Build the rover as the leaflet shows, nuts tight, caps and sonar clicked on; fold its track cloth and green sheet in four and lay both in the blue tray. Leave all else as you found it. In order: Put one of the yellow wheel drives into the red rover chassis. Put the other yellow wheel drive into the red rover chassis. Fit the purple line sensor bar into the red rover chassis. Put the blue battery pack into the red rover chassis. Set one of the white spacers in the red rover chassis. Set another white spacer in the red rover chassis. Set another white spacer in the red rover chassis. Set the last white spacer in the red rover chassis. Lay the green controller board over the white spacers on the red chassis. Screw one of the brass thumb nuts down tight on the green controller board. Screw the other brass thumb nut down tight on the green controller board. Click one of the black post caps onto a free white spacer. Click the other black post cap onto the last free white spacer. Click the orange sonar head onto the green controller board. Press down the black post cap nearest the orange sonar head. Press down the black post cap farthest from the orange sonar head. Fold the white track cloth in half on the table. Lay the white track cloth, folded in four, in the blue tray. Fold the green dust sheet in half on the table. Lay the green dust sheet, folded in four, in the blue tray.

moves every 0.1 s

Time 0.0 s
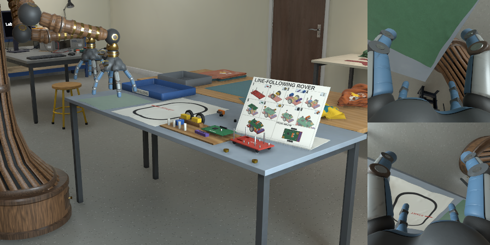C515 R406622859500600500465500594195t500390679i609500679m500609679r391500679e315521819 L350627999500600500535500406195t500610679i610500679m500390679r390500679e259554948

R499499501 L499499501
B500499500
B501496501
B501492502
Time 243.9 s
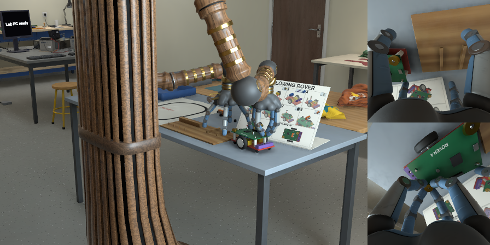C515 R589649754500600500576500564018t500481678i519499678m500519677r481500677e551583657 L550653792500600500402500520195t500610678i610500678m500390679r390500678e450590765

R498500500500553499500
R498500500499553500500e456514528
R498500500499553500500
R498500500499552499500
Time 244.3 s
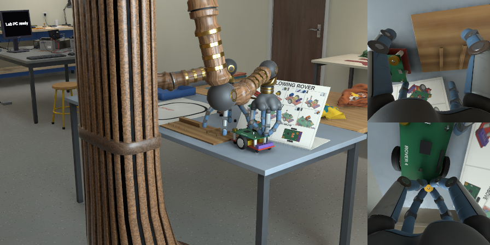C515 R589649754499600500599501489018t500481678i519499678m500519677r481500677e530590669 L550653792500600500402500520195t500610678i610500678m500390679r390500678e450590765

R498500500499550499500
R498500500499547499500e473502524
R498500500499532499500
R498500500500513499500
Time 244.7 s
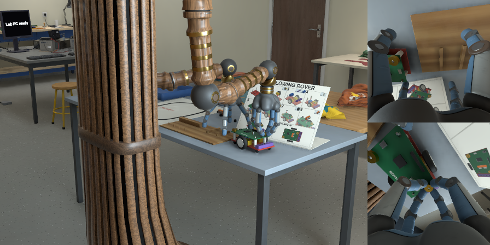C515 R589649754499600500572500431018t500482678i519500678m500519678r481500677e519591678 L550653792500600500402500520195t500610678i610500678m500390679r390500678e450590765

Rr515499493
R498500500500500499500
hold
hold
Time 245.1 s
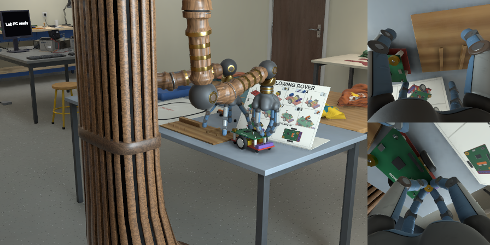C515 R589649754500600500571500429018t500482678i519500678m500519678r481499678e516591680 L550653792500600500402500520195t500610678i610500678m500390679r390500678e450590765

R498500500500514500500
R498500500500534500500
R498500500500544499500
R498500500500546499500
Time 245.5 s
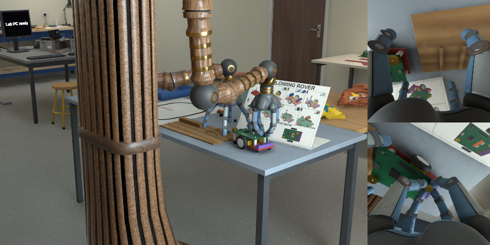C515 R589649754500600500535500406018t500482678i519500678m500519678r481499678e517591680 L550653792500600500402500520195t500610678i610500678m500390679r390500678e450590765

R498500500501543500500
R498500500501532500500
R498500500500523500500e496500505
R498500500500520500500
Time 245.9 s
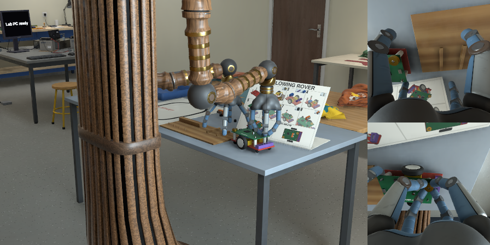C515 R589649754500600500485500401018t500482678i519499678m500519678r482500678e515591682 L550653792500600500402500520195t500610678i610500678m500390679r390500678e450590765

R498500500500521500500
R498500500500518499500
R498500500500510499500
hold
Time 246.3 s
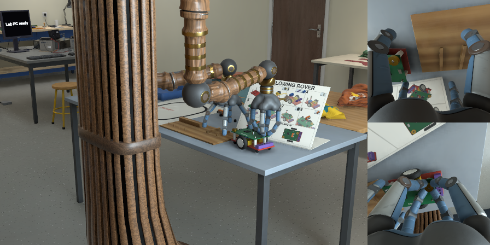C515 R589649754500600500461500408018t500482678i519499678m500519678r482500678e510591687 L550653792500600500402500520195t500610678i610500678m500390679r390500678e450590765

hold
Rt500507496i490500494m499489494r510499494
Rt500502499i497500499m500497499r503500499
Rt500499500i501500500m500501500r499500500
Rt500499500i501500500m500501500r499500500
Rt500498500i501500500m500501500r498500500
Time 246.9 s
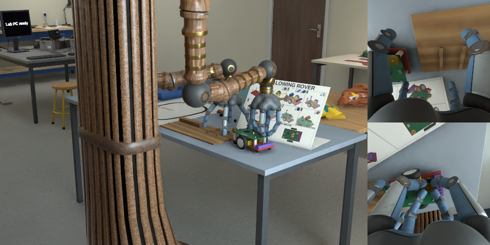C515 R589649754500600500461500408022t500480678i522500678m500521678r480500678e510591687 L550653792500600500402500520195t500610678i610500678m500390679r390500678e450590765

Rt500498500i501500500m500501500
Rm500501499
Ri501499499
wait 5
R498499498
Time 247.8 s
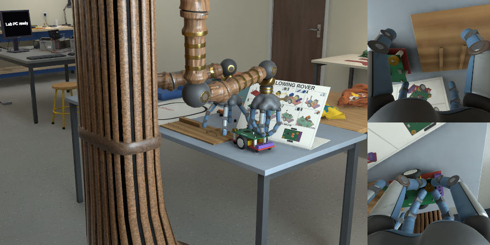C515 R589650754500600500461500408025t500478678i523499677m500523677r479500678e510591687 L550653792500600500402500520195t500610678i610500678m500390679r390500678e450590765

hold
R498500498t500499500i500501501m500500501r498500500
R499500498i501501501m500501501r497500500
Rt500498501
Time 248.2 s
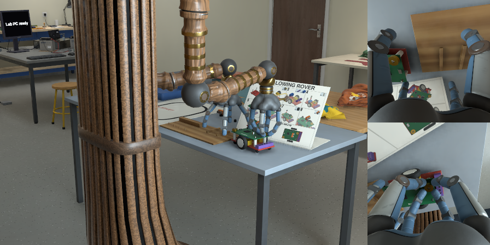C515 R589650754500600500461500408026t500477678i523500678m500523678r477500678e509591687 L550653792500600500402500520195t500610678i610500678m500390679r390500678e450590765

R499499499500495500500
R498499499500476500500
R498500498500458500500
R499500499500452500500
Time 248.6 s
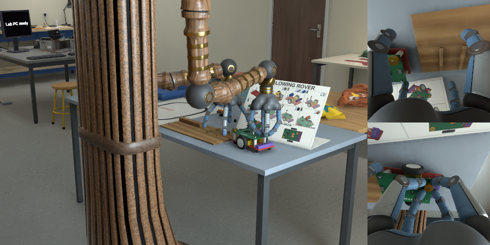C515 R589649754500600500504500400027t500477679i523500678m500523678r476500678e513591683 L550653792500600500402500520195t500610678i610500678m500390679r390500678e450590765

R498500499500453500500
R498500498500454500500
R498500500500454501500
R499499499500454500500t500499500
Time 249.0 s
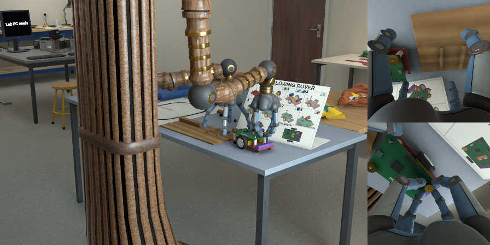C515 R589649754500600500569500428027t500477679i523500678m500523678r476500678e516591680 L550653792500600500402500520195t500610678i610500678m500390679r390500678e450590765

R499499498500454500500
R498499499500453500500
R498500500500453500500
R499500499500454500500
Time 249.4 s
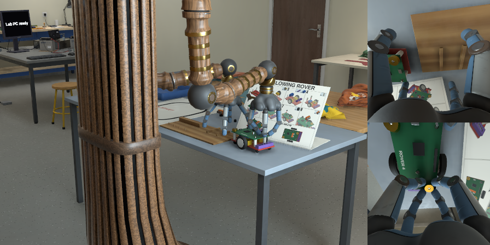C515 R589650754500600500600500492028t500476678i523500678m500523678r476500678e515591680 L550653792500600500402500520195t500610678i610500678m500390679r390500678e450590765

R499499499500454500500m500501501
R499499499500454500500
R499499500500454500500
R499499499500454500500
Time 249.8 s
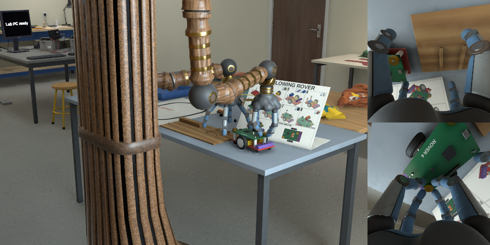C515 R589649754500600500580500560029t500476678i523500678m500524679r476500678e516591680 L550653792500600500402500520195t500610678i610500678m500390679r390500678e450590765

R499499499500454499500
R499499499500454499500i501500501
R498500499499453500500m500499499
R497500500499453500500
